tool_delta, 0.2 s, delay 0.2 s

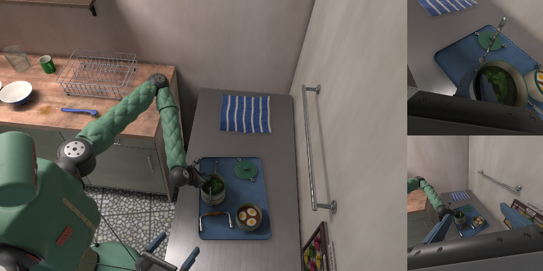R -85 883 304, 53 25 81, 84 -28 -46, 110. L -8 1322 787, 56 70 43, 60 0 -80, 24. Camera 1427, -1 78 62, 100 2 0

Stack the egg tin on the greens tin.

R459503560507495501500 L538484468
